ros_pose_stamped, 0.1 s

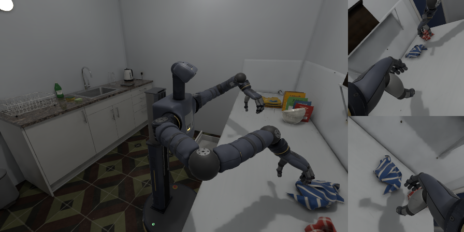R 634 -150 1024, 10 2 -99, 99 9 10, 62, tips 15 4 124, 21 83 125, 4 81 125, -12 82 122, -28 78 110. L 451 215 1152, 14 -10 -98, -81 56 -17, 60, tips 15 -9 124, 21 -84 125, 4 -85 125, -12 -85 122, -28 -87 110. Base. Camera 417 -806 1525, -41 82 -41, 90 44 -1
right_pose: {position: {x: 0.6344, y: -0.1501, z: 1.0239}, orientation: {x: 0.673, y: 0.738, z: 0.040, w: 0.032}}
right_gripper: {position: 0.0624}
right_thumb: {thumb_x: 0.0151, thumb_y: 0.0044, thumb_z: 0.1244}
right_index: {index_x: 0.0210, index_y: 0.0825, index_z: 0.1252}
right_middle: {middle_x: 0.0040, middle_y: 0.0811, middle_z: 0.1252}
right_ring: {ring_x: -0.0125, ring_y: 0.0818, ring_z: 0.1217}
right_little: {little_x: -0.0276, little_y: 0.0781, little_z: 0.1096}
left_pose: {position: {x: 0.4512, y: 0.2152, z: 1.1525}, orientation: {x: -0.462, y: 0.882, z: -0.077, w: 0.041}}
left_gripper: {position: 0.0600}
left_thumb: {thumb_x: 0.0150, thumb_y: -0.0094, thumb_z: 0.1242}
left_index: {index_x: 0.0209, index_y: -0.0843, index_z: 0.1251}
left_middle: {middle_x: 0.0043, middle_y: -0.0847, middle_z: 0.1255}
left_ring: {ring_x: -0.0123, ring_y: -0.0849, ring_z: 0.1219}
left_little: {little_x: -0.0278, little_y: -0.0865, little_z: 0.1096}
base: {forward: 0.0000, left: 0.0000, turn_left: 0.000}

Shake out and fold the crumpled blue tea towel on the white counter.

right_pose: {position: {x: 0.6539, y: -0.1277, z: 0.9887}, orientation: {x: 0.686, y: 0.727, z: 0.026, w: 0.024}}
right_gripper: {position: 0.0416}
right_thumb: {thumb_x: 0.0151, thumb_y: 0.0164, thumb_z: 0.1244}
right_index: {index_x: 0.0210, index_y: 0.0705, index_z: 0.1251}
right_middle: {middle_x: 0.0040, middle_y: 0.0701, middle_z: 0.1252}
right_ring: {ring_x: -0.0125, ring_y: 0.0708, ring_z: 0.1217}
right_little: {little_x: -0.0276, little_y: 0.0751, little_z: 0.1096}
left_pose: {position: {x: 0.4514, y: 0.2157, z: 1.1520}, orientation: {x: -0.463, y: 0.882, z: -0.077, w: 0.040}}
left_gripper: {position: 0.0598}
left_thumb: {thumb_x: 0.0150, thumb_y: -0.0095, thumb_z: 0.1243}
left_index: {index_x: 0.0209, index_y: -0.0848, index_z: 0.1250}
left_middle: {middle_x: 0.0043, middle_y: -0.0847, middle_z: 0.1254}
left_ring: {ring_x: -0.0122, ring_y: -0.0851, ring_z: 0.1219}
left_little: {little_x: -0.0277, little_y: -0.0866, little_z: 0.1096}
